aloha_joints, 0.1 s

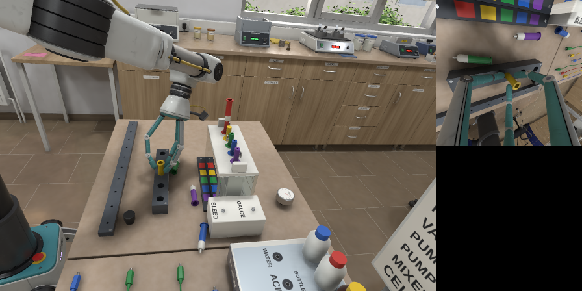R joints 74 22 -101 57 -99 97 -9, 523 -204 57, -33 -36 -87, -60 -63 49, 27, tips 0 -20 199, 18 10 199, -17 10 199. Torso joints 470. Base. Camera 409 -776 526, 37 75 -55, 92 -38 10
[1.298, 0.386, -1.761, 0.986, -1.728, 1.693, -0.162, 0.15, 0.000, -0.020, 0.199, 0.018, 0.010, 0.199, -0.017, 0.010, 0.199, 0.470, 0.000, 0.000, 0.000]

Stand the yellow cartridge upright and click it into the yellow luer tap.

[1.299, 0.384, -1.761, 0.984, -1.728, 1.694, -0.163, 0.18, 0.000, -0.021, 0.199, 0.020, 0.011, 0.199, -0.019, 0.011, 0.199, 0.470, 0.000, 0.000, 0.000]
